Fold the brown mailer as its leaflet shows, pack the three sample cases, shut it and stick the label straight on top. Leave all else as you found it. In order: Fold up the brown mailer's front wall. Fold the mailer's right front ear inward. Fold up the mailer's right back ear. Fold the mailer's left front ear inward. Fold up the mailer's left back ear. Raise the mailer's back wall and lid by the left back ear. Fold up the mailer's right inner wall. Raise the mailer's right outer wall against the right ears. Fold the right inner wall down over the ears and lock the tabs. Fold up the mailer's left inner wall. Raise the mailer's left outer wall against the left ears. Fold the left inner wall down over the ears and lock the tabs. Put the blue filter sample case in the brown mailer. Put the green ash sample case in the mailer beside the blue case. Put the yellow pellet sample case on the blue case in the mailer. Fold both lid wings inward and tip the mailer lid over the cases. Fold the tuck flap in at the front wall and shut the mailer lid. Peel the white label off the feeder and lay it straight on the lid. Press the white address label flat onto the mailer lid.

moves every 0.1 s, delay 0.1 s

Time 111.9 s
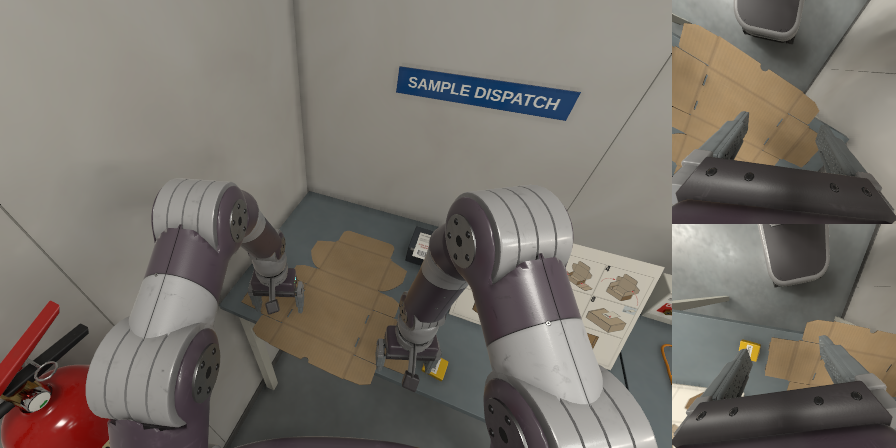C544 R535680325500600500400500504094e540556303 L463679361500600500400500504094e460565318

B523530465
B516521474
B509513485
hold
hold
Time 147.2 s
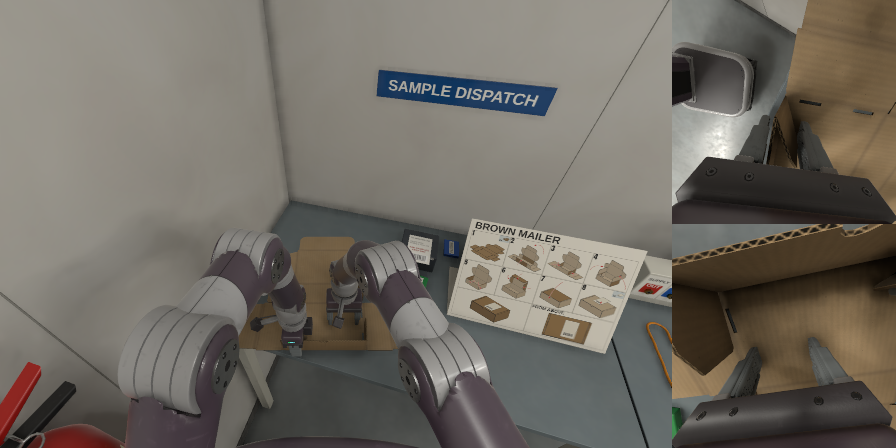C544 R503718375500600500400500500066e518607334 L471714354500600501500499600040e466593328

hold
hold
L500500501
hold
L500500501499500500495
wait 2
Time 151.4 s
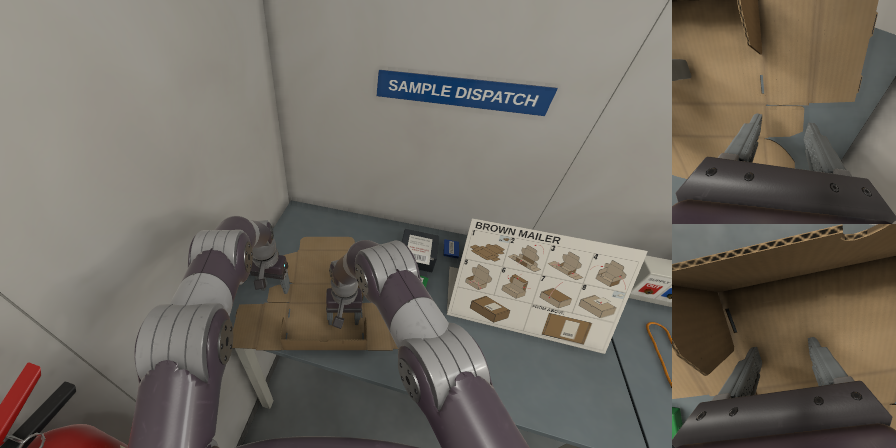C544 R503718374500600500400500500066e519607334 L452703393505600500402505520060e450605339

L496506508500490500500
L498504505
L499502503
L499502502500500500500
hold
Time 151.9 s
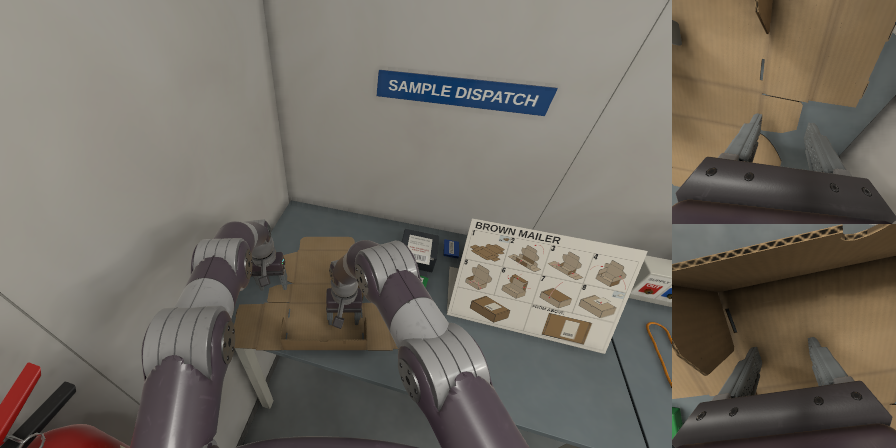C544 R503718374500600500400500500066e519607334 L450706397506600500400506500060e449610340

hold
L501500501
hold
L500503501
L501519501
L501534501
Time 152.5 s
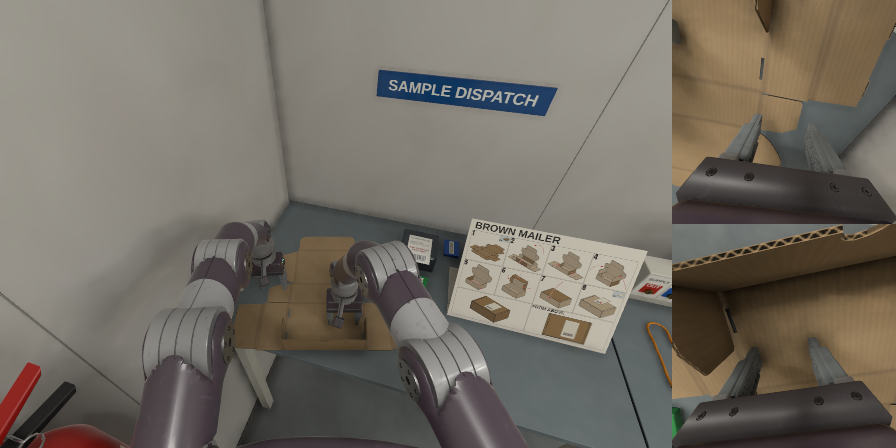C544 R503718374500600500400500500066e519607334 L450706397506600500400506500060e449611340

L502531500
L502517501
L504507501
L507502501
L508502501
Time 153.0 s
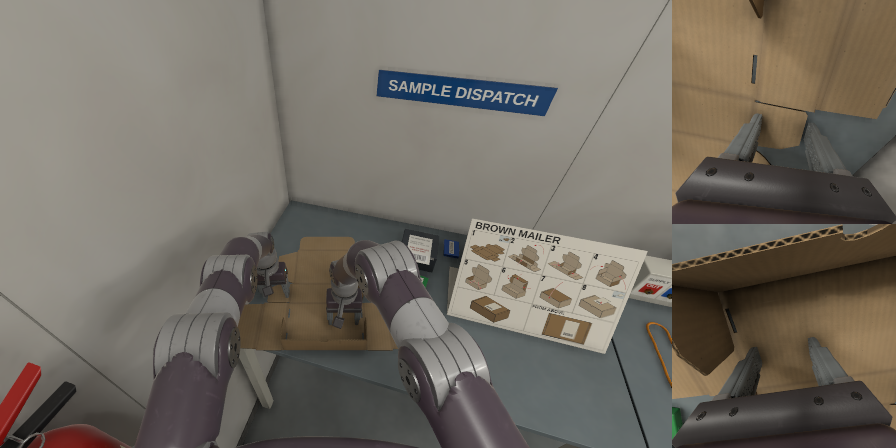C544 R503718375500600500400500500066e519607334 L451717398506600500400506500060e449622341

L508502501500500499500
L507499501500500497500
L506496500500500494500
R501514499 L506493500500500491500
L506492500499500489500
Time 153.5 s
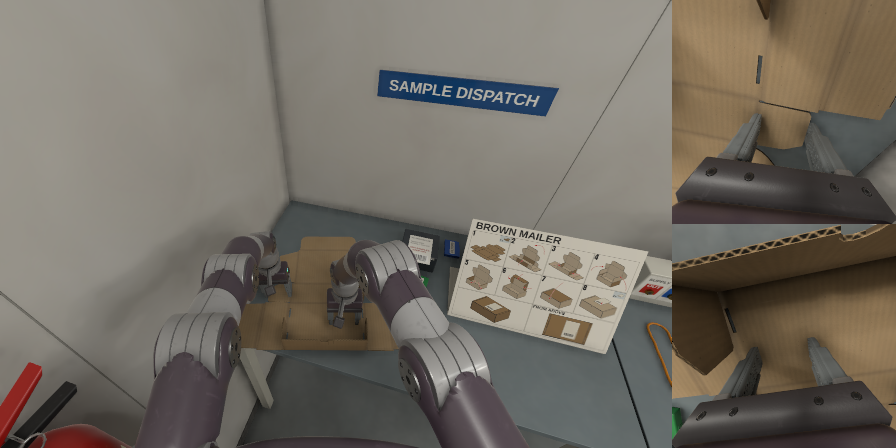C544 R503718374500600501400500500065e519606334 L452716398508600501400508500062e450621340

L506489500499500488500
L507487500500500488500
L509485500500500490500
Re500512500 L512485499499500494500e499485502
L515486499
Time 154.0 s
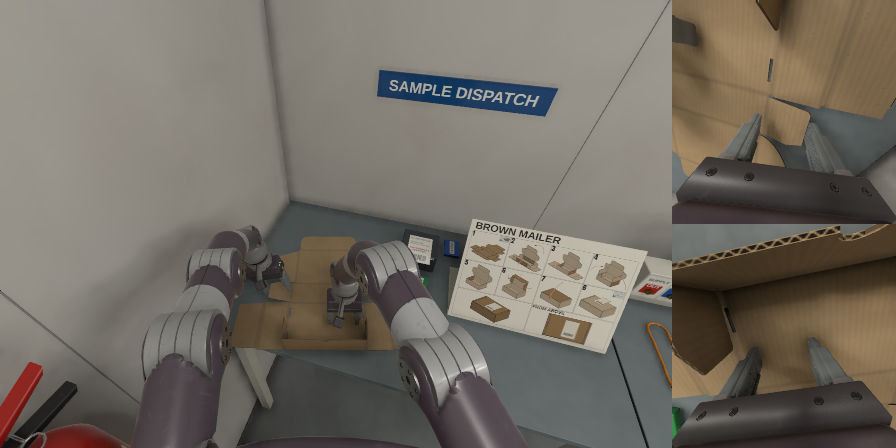C544 R503718375500600501400500500065e519607334 L453710398525597501403525501061e445616341

L517488499499500499487
L520492499500500505500
L521498499501500512480
L526505499502500516500
L528511499503499515485
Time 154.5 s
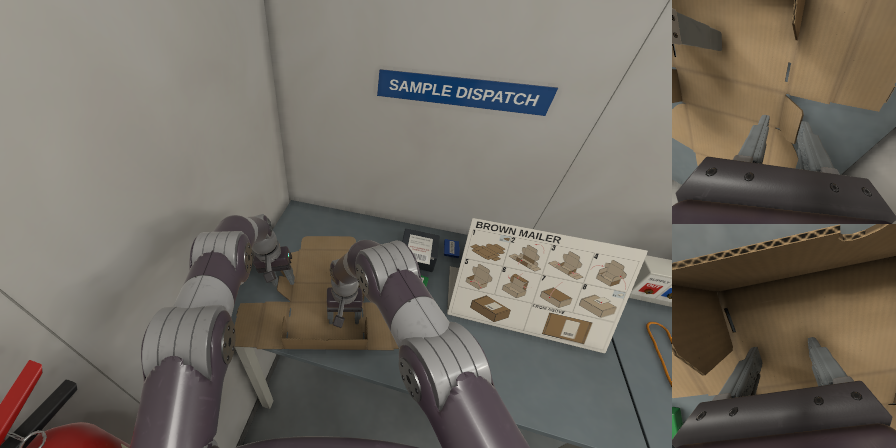C544 R503717375500600501400500500065e519607334 L459701398515599502401515501041e452605341

L527516499503499508500
L522521499502500501500
L518526499
L517530499
L513534499
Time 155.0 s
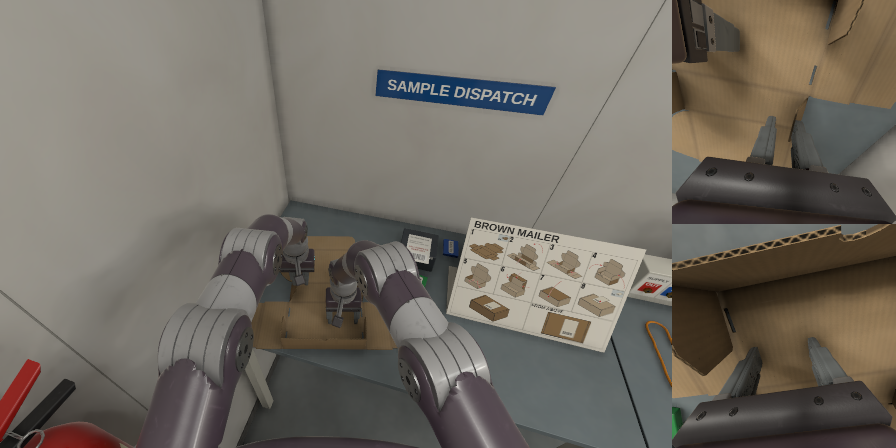C544 R502717376500600501400500500065e518607335 L472701399500600508400500500024e463604340

L512529502
L510518501
L506513500
L503507501
hold
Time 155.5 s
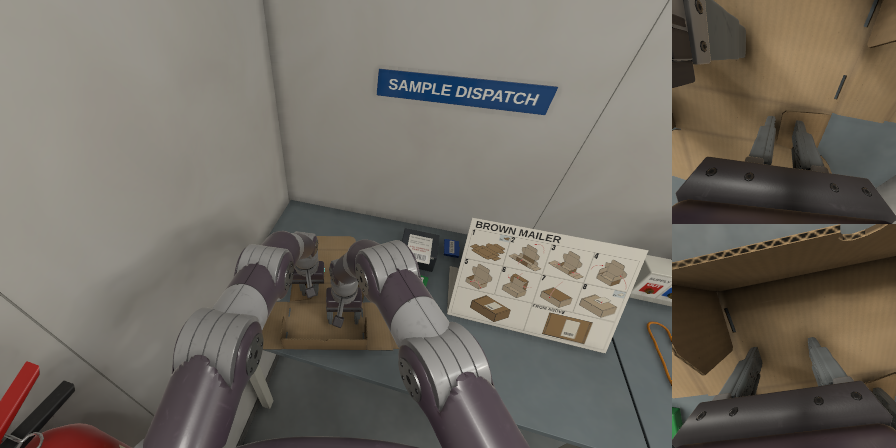C544 R503717375500600500400500500065e518606334 L477714397501600507400501500026e467615340

hold
hold
hold
hold
L500501501
L500502501
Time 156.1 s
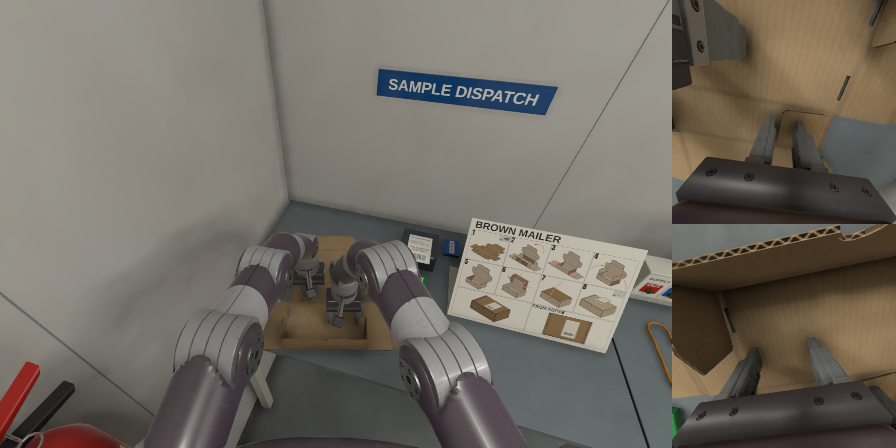C544 R503717375500600500400500500065e519606334 L478714397501600507400501500026e467615340

hold
hold
L495479501500500500510
L489457501
L479452501
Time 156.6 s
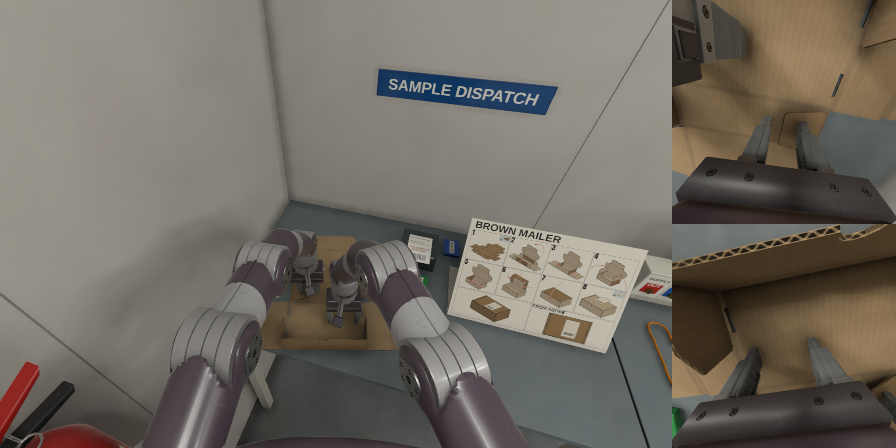C544 R503717374500600500400500500065e518606333 L476708397502600508400502500036e466612339

L470463501500500501500
L467479504
L470492507501500501500
L480499506
L491501503500500500500
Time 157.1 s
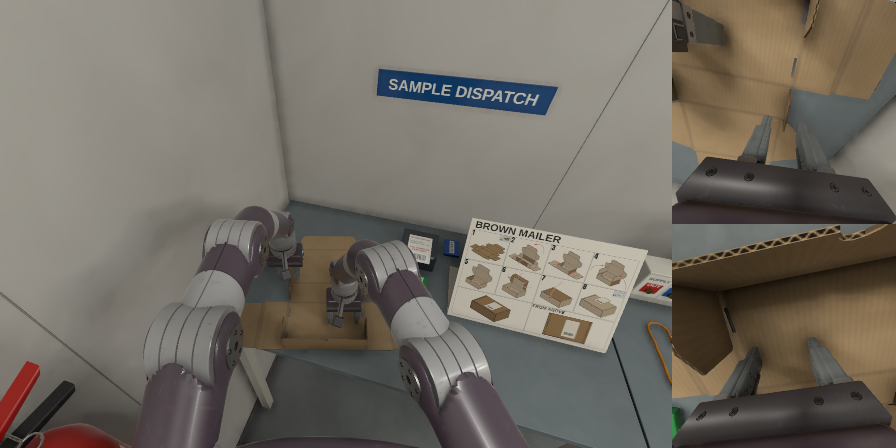C544 R503717375500600500400500500065e519606334 L462695399501600509400501500036e458597338

L497501501
hold
hold
hold
L501513507501500500497
L502526512502501500500
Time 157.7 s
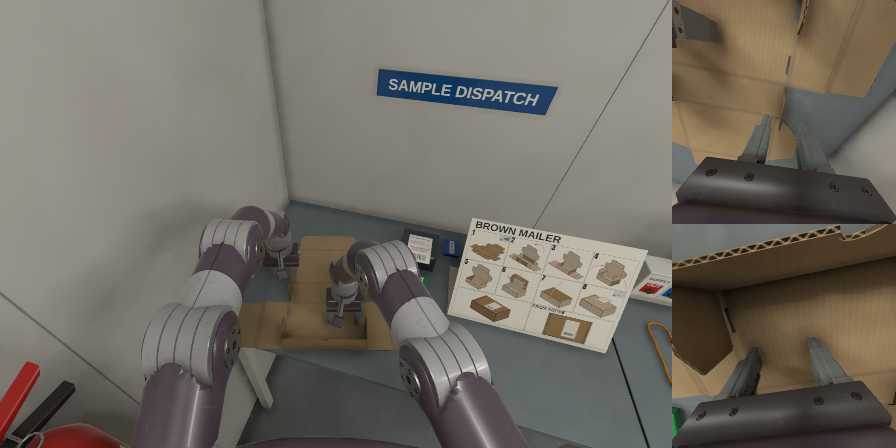C544 R503717375500600500400500500065e519606334 L460695399501600509400501500036e457597338

L502530510501501500497
L501527506
L501526504501500500497
L501524503
L500515502500500500497
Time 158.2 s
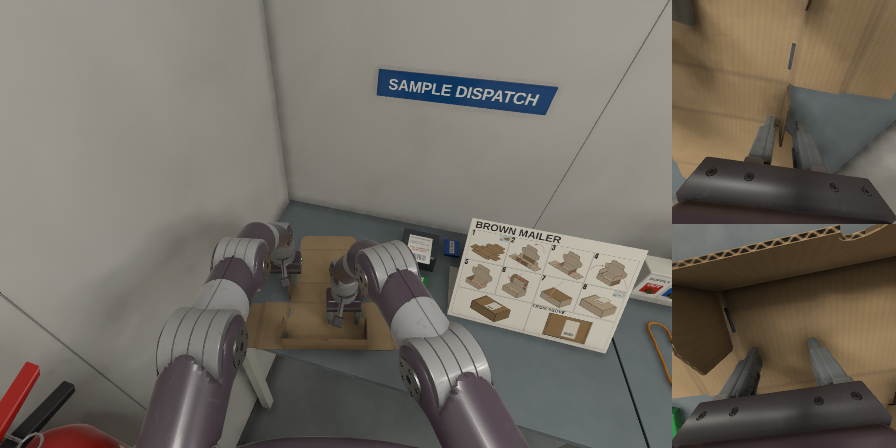C544 R503717375500600500400500500065e519606334 L461708403501599511400501501027e457612341

hold
hold
L501500501500500500497
hold
L500501501500500500497
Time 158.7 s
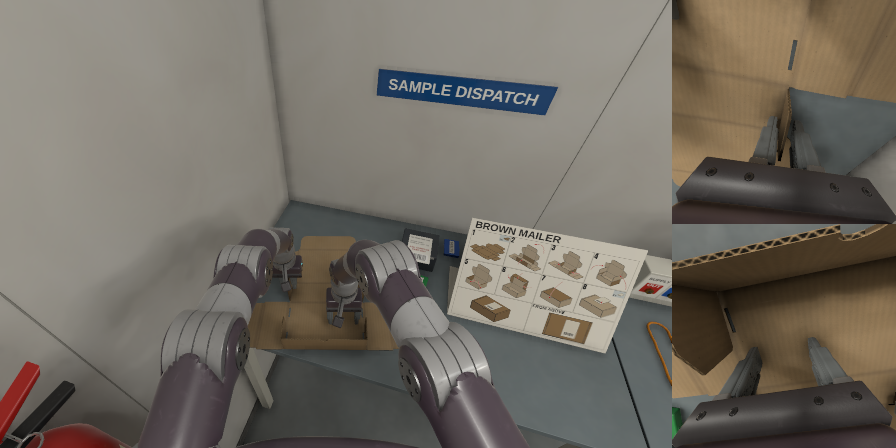C544 R503717375500600500400500500065e519606334 L461712403501599511400501501021e457615341

hold
L500501501500500500497
hold
L501500501500500500497
hold
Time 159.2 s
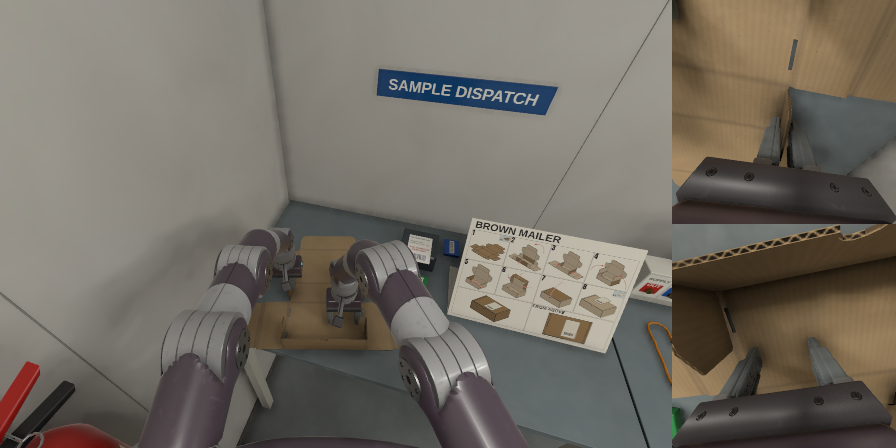C544 R503717375500600500400500500065e519606334 L461712403501599511400501501015e457616341

L500501500500500500497
hold
L500501500500500500497
hold
hold
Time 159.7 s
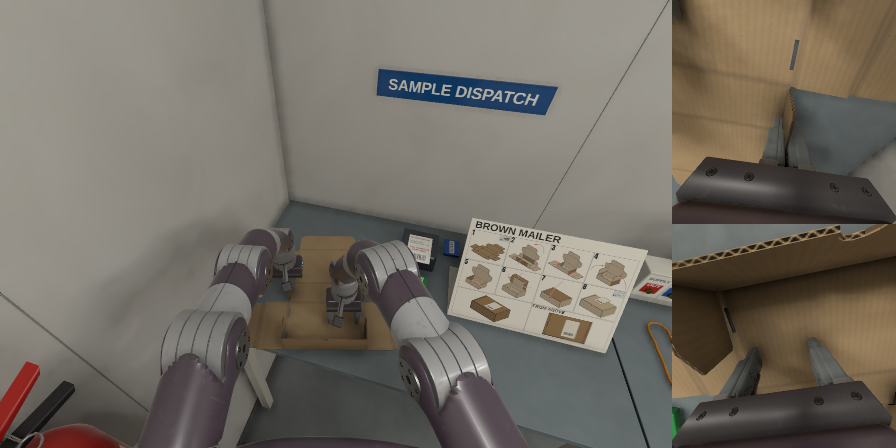C544 R503717375500600500400500500065e518606334 L461712403501599511400501501007e457615341

L498498498
L498495494
L498492487499500501500
L499489481
L499489477
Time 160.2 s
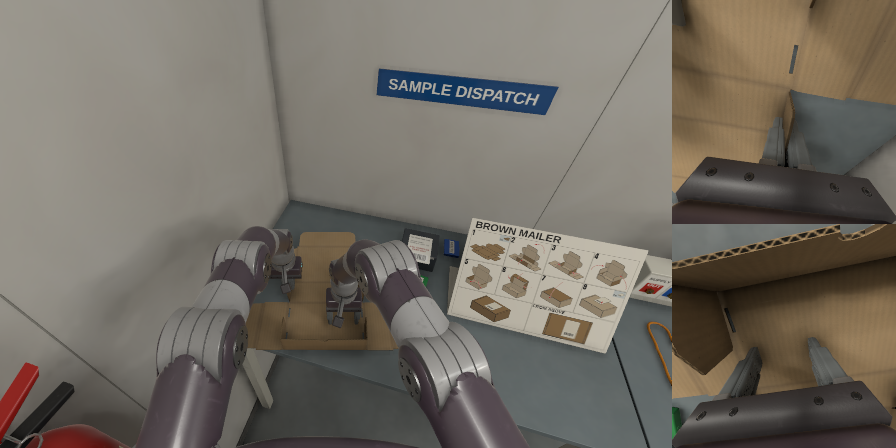C544 R503717374500600500400500499065e518606333 L461711400502599512400502501007e457611340

L499491474
L499494473
L499497474
L499501475
L499504476
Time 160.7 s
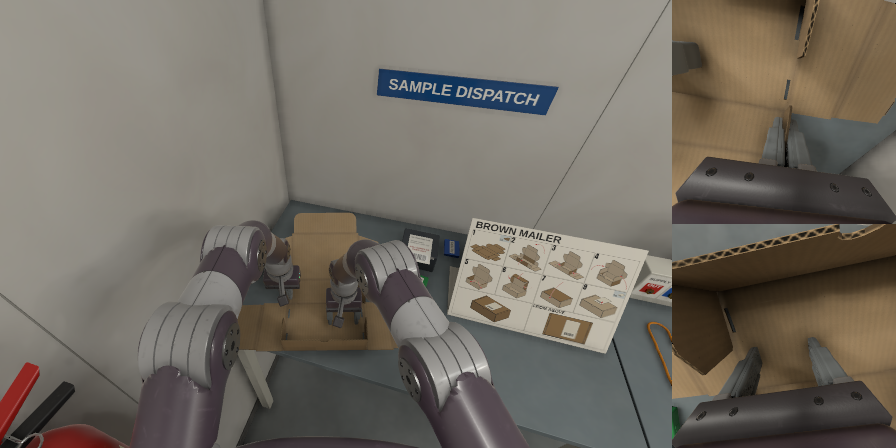C544 R503717374500600500400500498066e519606333 L461707390502599512400502500008e457599337

L500506478
L500508480
L499511480499500501500
L499513481
L500515486500500500500
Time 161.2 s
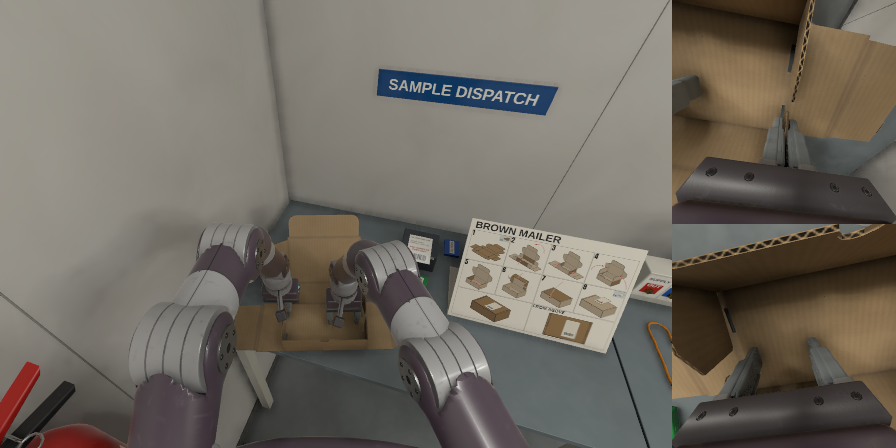C544 R503717374500600500400500498066e519606333 L461710380501599513400501501008e458596335

L499516492500499500500
L499517496
L500518499
L500515502
hold
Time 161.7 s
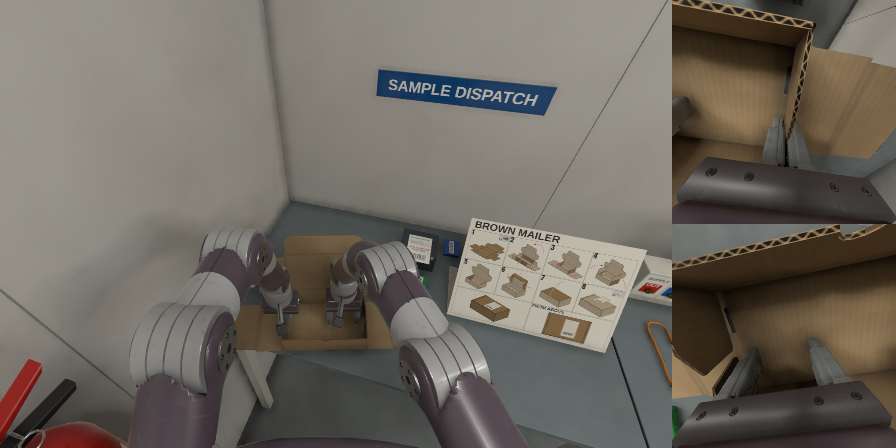C544 R502717376500600501400500498066e518607335 L461716377500599515400500501007e458599336

hold
R501491499
R503470499499501499500
R514459502500500500500
R529464498499500501500 L499508500500500499500
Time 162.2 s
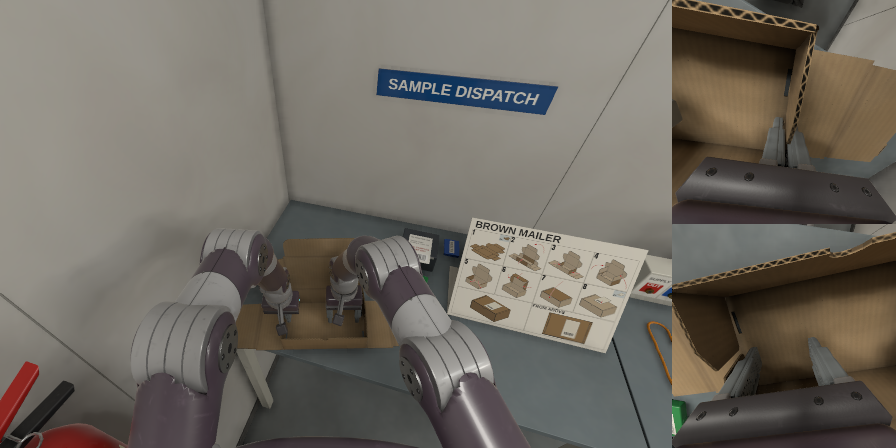C544 R503712374500600500400500499066e518601332 L461716376500599514400500501007e458599334

R542470497499500502500
R548475497500500502527
R550480497
R548485497499500501500
R544498497499500501500
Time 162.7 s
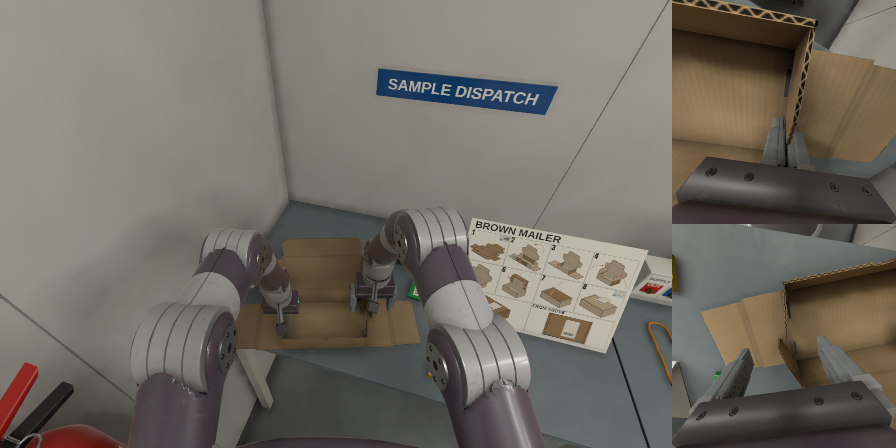C544 R524697373497600500400497498093e533584331 L460716376501599514400501501007e457599334

R538512497500500501500
R532525497500500501500
R526529498500501501500
R517521499
R507509499
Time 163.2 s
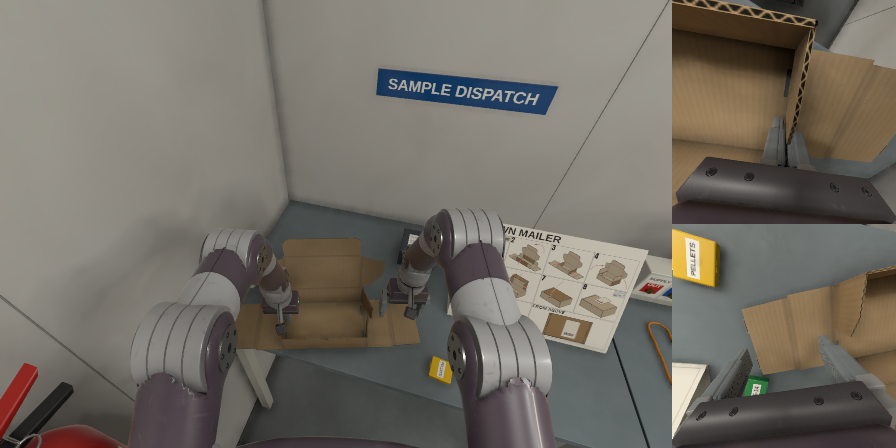C544 R543704371494600500400494499093e546588334 L460716376501599515400501501007e457599334

R501502500
R500501500
hold
hold
hold
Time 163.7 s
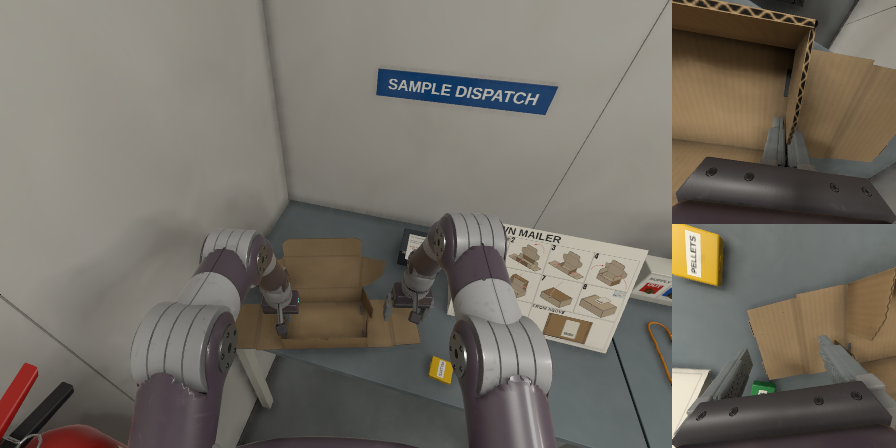C544 R545707371494600500400494499093e548590334 L460716376501599515400501501007e457599334

R500516504500499500500
R501531508500498500500
R500528506
R499515502
R495506499
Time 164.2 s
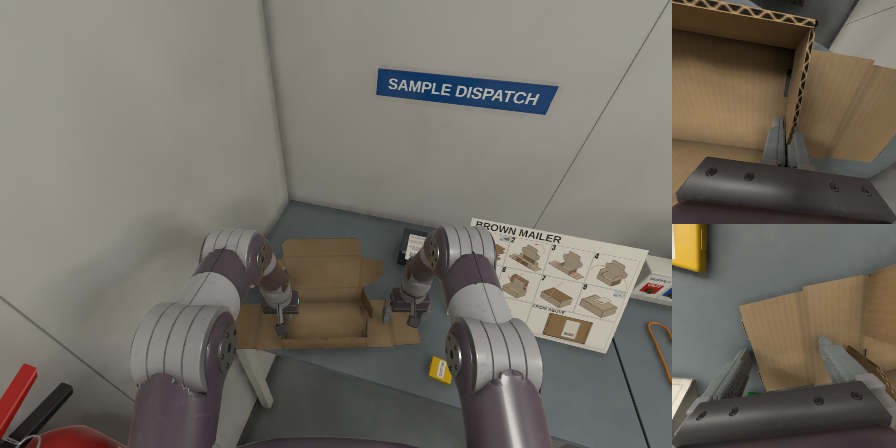C544 R545716373494600499400494497093e548599336 L460716376501599515400501501007e457599334

R492502499
R490501500
R490500500
R491498500500500503500 L500508499
R492495500500500505500
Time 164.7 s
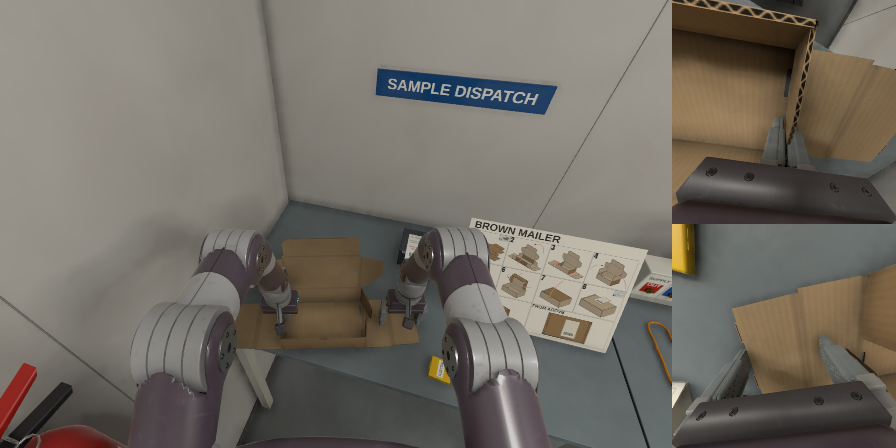C544 R543717373495600500400495498094e545601337 L459716376500599514400500501007e457599334

R494492500498499506500
R494489500495499508500
R493486500493499509500
R493484500491499509500
R493481500491498507500
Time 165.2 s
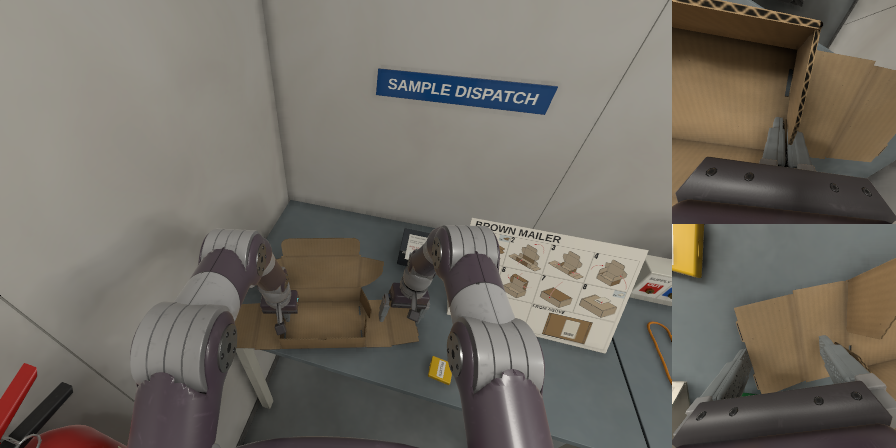C544 R543713373486599494401486498094e549599337 L460716377500599515400500501007e457599334

R492479500491498506500
R490479500494498505500
R488481500498499505500
R486484500504501504500
R485487499507502503500
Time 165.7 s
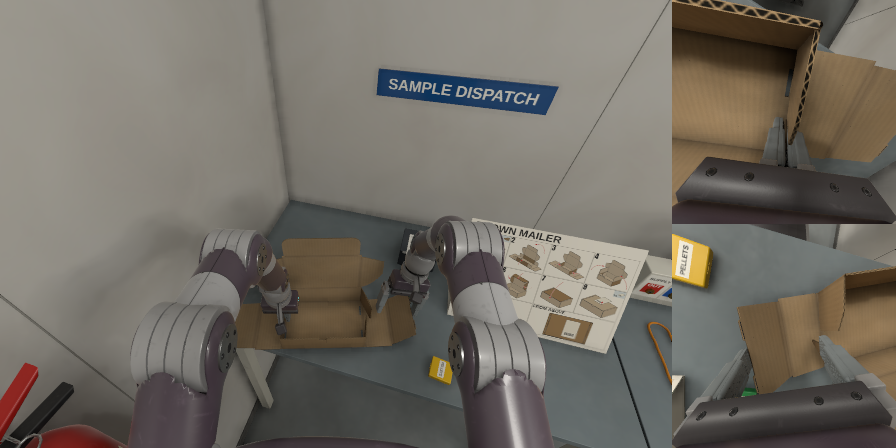C544 R539702373477596483403477498094e550597336 L460716377501599515400501501007e457599334

R482490499509502501500
R478494499509502500500
R475498499507502499500
R473502499505501498500
R472506499502500497500
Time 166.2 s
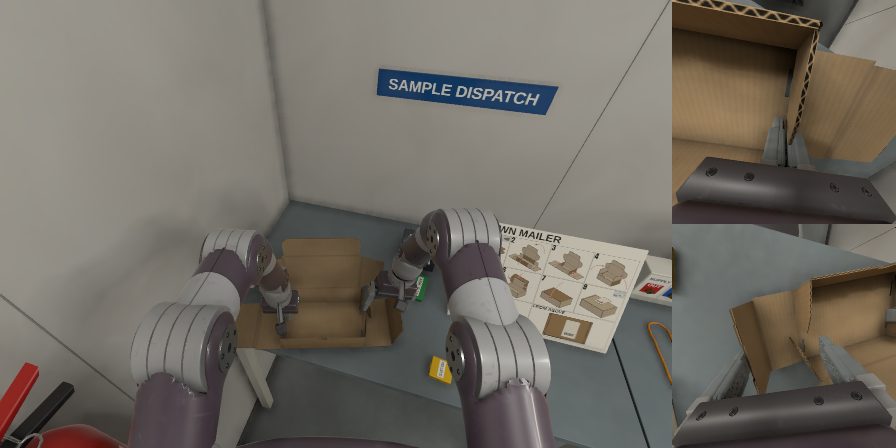C544 R530698373477597498403477498094e544587333 L460716377501599515400501501007e457599334

R471509499501500496500
R472513499500500496500
R475518499500500496500
R480521499500500496500
R487521500500500496500
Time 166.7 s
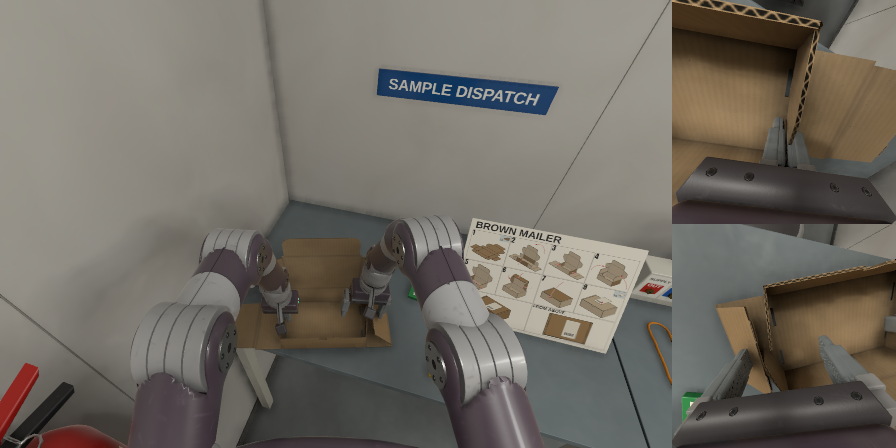C544 R514705372486599500401486497093e532591333 L460716377501599515400501501007e458599334

R502509500500500496500
R518497500500500496500
R531494497500500497500
R537498495500500498500
R534510493
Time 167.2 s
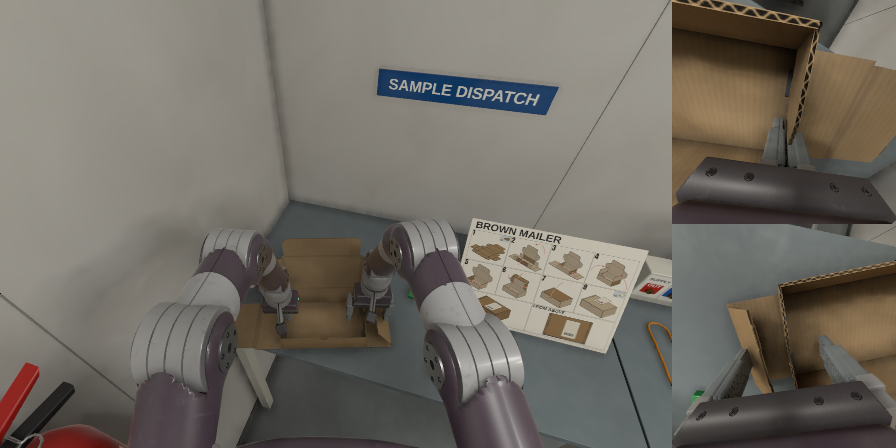C544 R519708372492600500400492498093e532593334 L460716377501599515400501501007e458599334

R527518492500500499500
R515514494
R505505498
hold
hold
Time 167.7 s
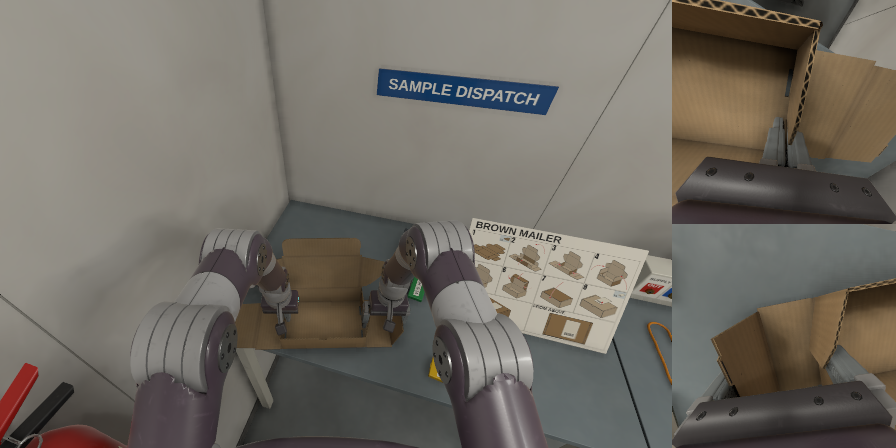C544 R530713369494600500400494498093e538595335 L460716377501599515400501501007e458599334

R497506500
R493512500
R490511500
R489505499
R489501500
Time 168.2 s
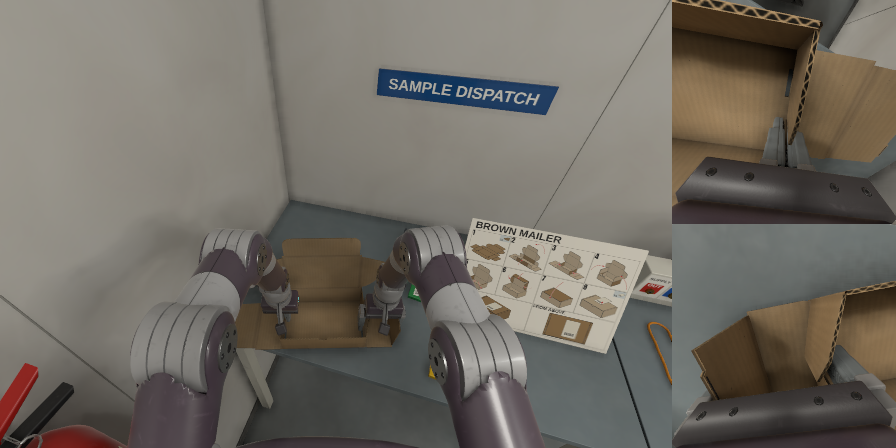C544 R527717369494600500400494498094e536599335 L460716376501599515400501501007e458599334

R489501500
R493499500497499501500
R496496500494499503500
R496493501492499506500
R496490501492499508500
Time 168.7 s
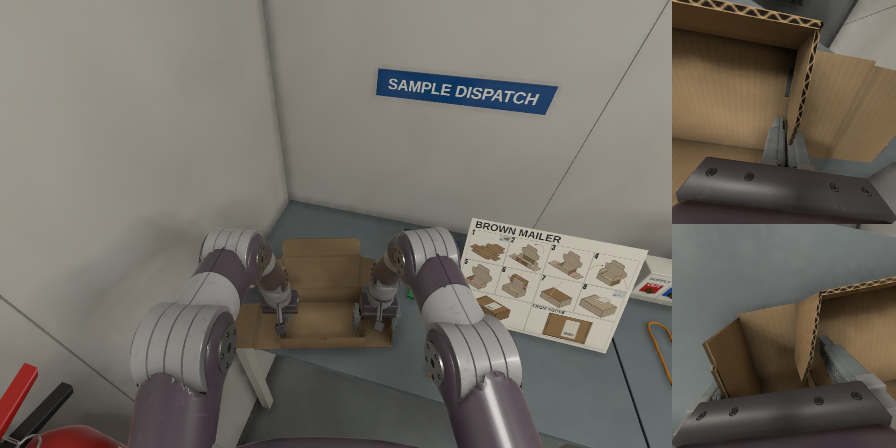C544 R524716369493600494400493497094e534600335 L460716377500599515400500501007e457599334

R495486501493499508500
R494484501494499508500
R492482501497499508500
R490482501499499509500
R487482501501500509500
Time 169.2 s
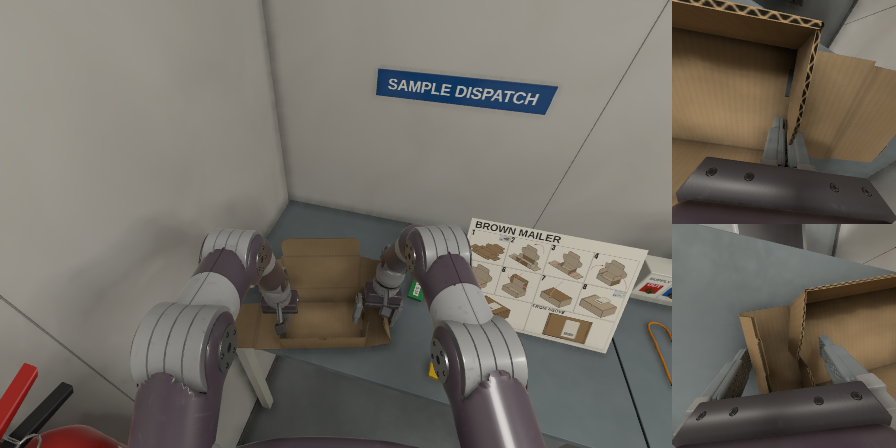C544 R523709369481597484402480497094e538599336 L460716377500599515400500501007e457599334

R484483501502501509500
R483484501504501510500
R483484501506501511500
R483485502506502512500
R484486502505503513500
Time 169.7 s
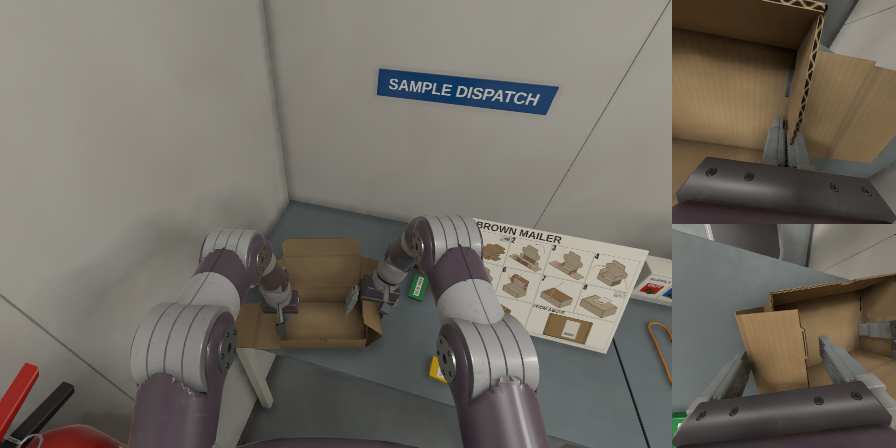C544 R515700369465593491407464497094e540591334 L460716377501599515400501501007e458599334

R484488503505503514500
R486490504504502515460
R496496503503501510460
R505502501501500504467
R500502500500500502500
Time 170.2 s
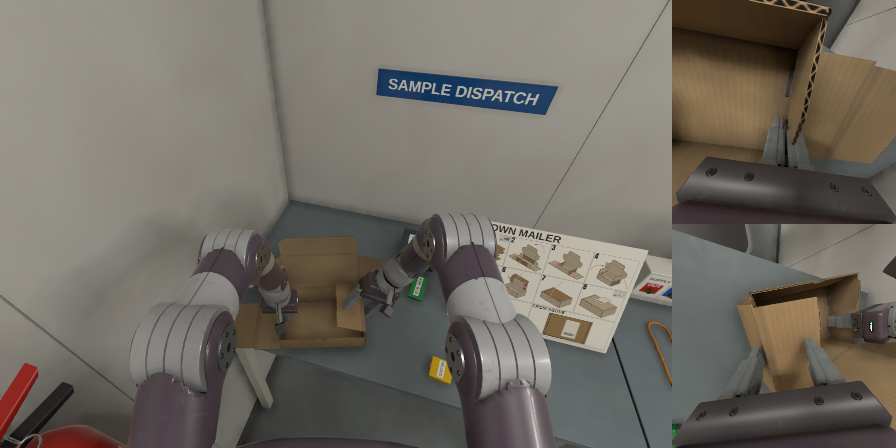C544 R511696371447585499415447498058e543589333 L460716377501599514400501500007e457599334

hold
hold
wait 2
R501502500
R505505500500500500497
R504506500500500493500
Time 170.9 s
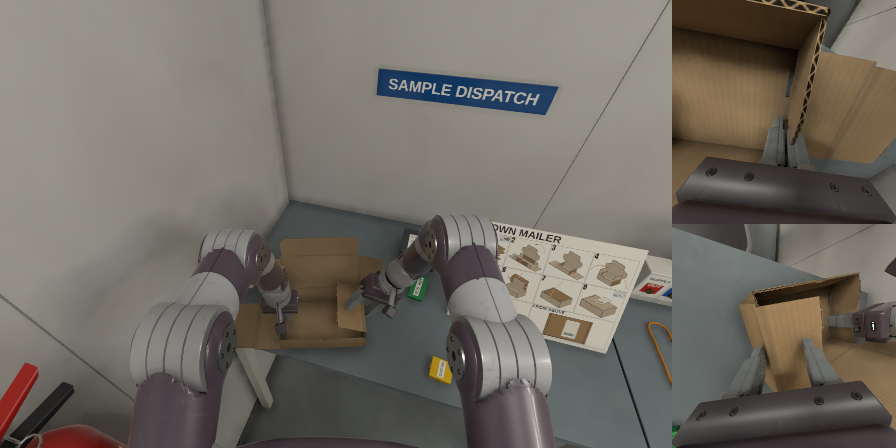C544 R512697371446584499416446498053e545590334 L460716377501599515400501500007e457599334

R501506499500499485496
R499507499500499481500
R499509499500500481495
R500512499500500481500
R501515500501500481495
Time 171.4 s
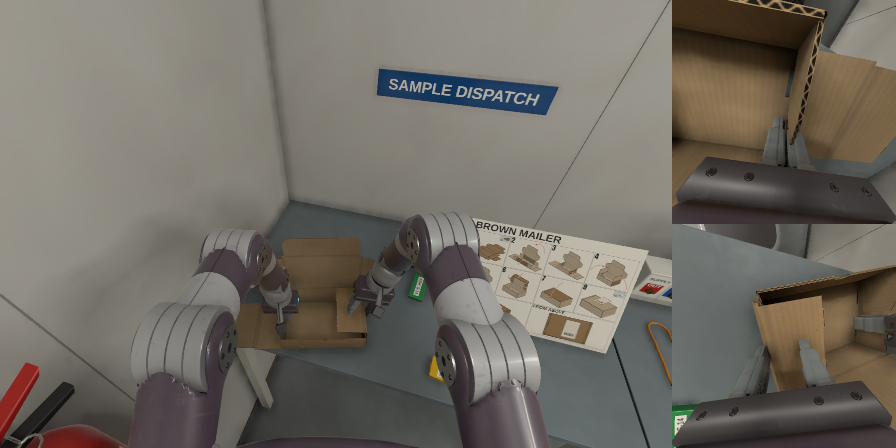C544 R513700371471596499404471498043e537588333 L460716377501599515400501500007e458599334

R502515501502500483500
R501513503502500487500
R501509505503500489500
R501506506505500490500
R502506507510500495500
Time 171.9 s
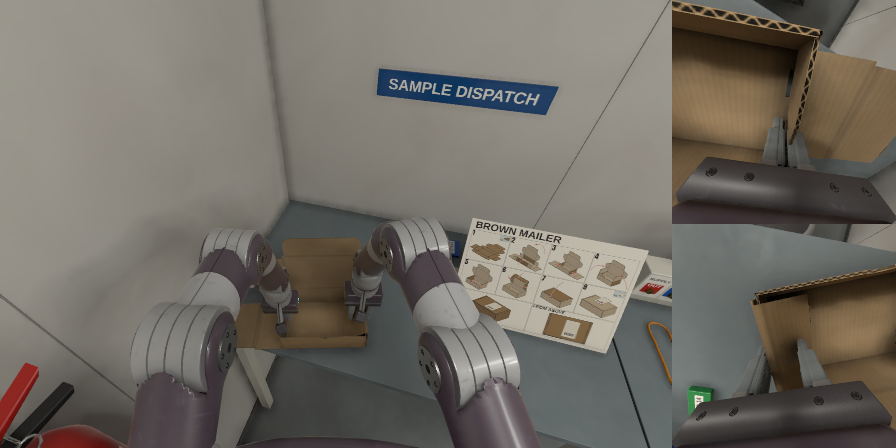C544 R514705372496600503400496498038e527591332 L460716377501599515400501500007e458599334

R502508507515500500497
R502507506516499504500
R500504506515498506500
R501504506513499505500
R501504505510500502500
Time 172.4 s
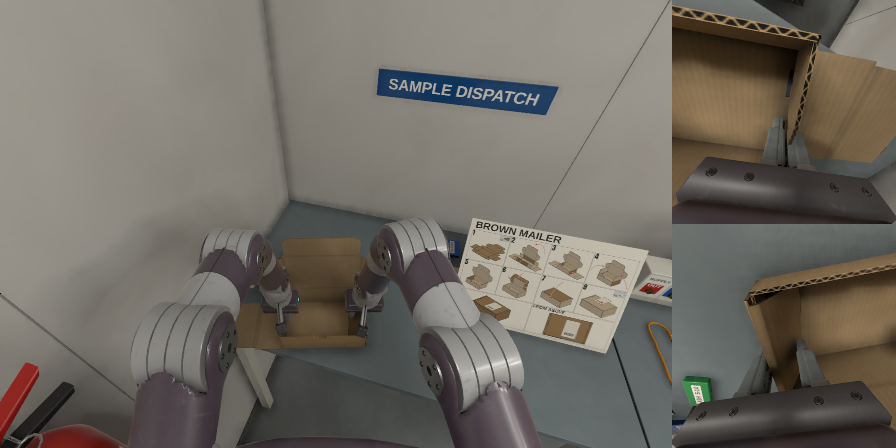C544 R514708375494596526400495496036e526591331 L460716377501599515400501500007e458599334

R502504504509500500500
R502504503509500500500
R502504502508499500493
R502504503509500499500
R503504502510502497500
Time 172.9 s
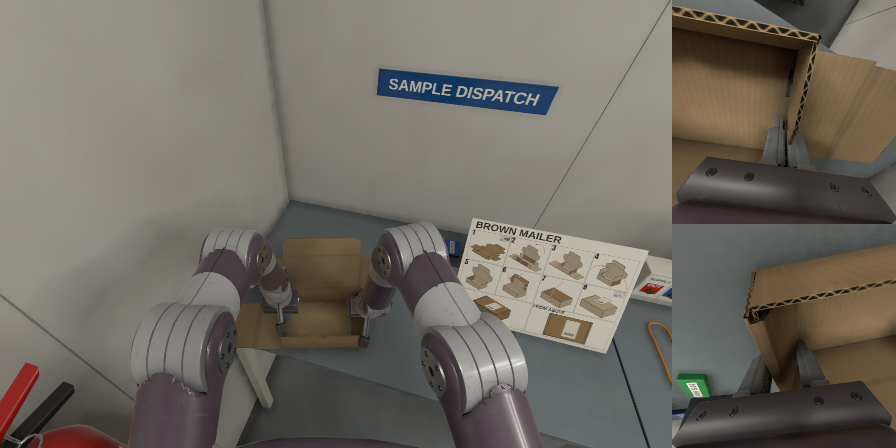C544 R514710378491590543400493494029e526593331 L460716377501599515400501500007e458599334

R505503501509503495500
R505503501508503495500
R505504502507502496494
R507504503505501498500
R509504502502501498492
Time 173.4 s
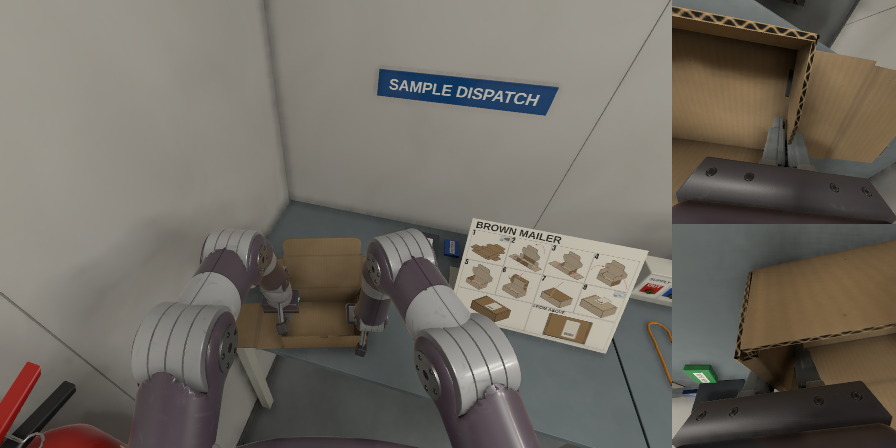C544 R515711379497582557400499496029e523596330 L461716377501599515400501500007e458599335

R512504502501502494500
R514505501500501489490
R512505500500501489490
R509505499500502493490
R506505499499502495490
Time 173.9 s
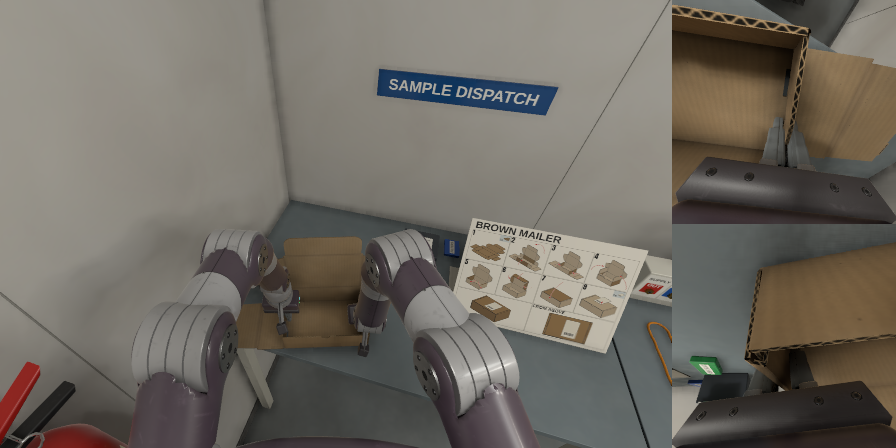C544 R518710379502581558400505496020e522597330 L461716377501599515400501501007e458599335

R504505500499501497492
R504505500500501498492
R504505500500501497493
Re502506490
Re502506490
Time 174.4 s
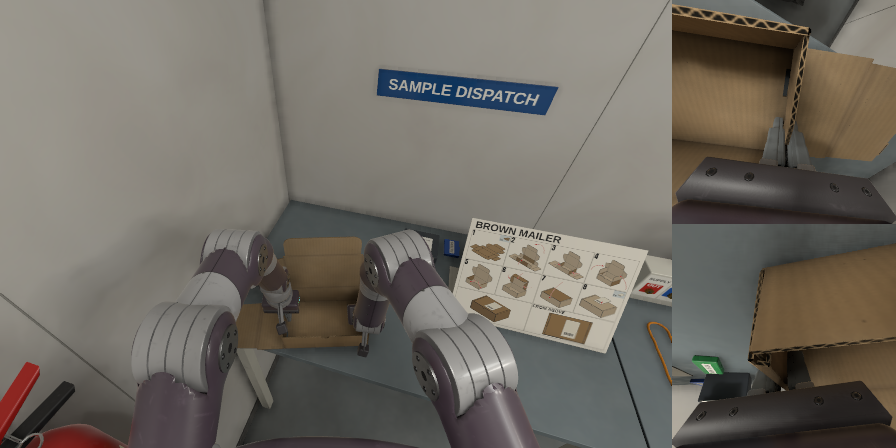C544 R518711379504581558400507497015e522597330 L461716377501599515400501501007e458599335

R502505500500501501500
R498505500499501506500
R498505500499501505500
hold
hold
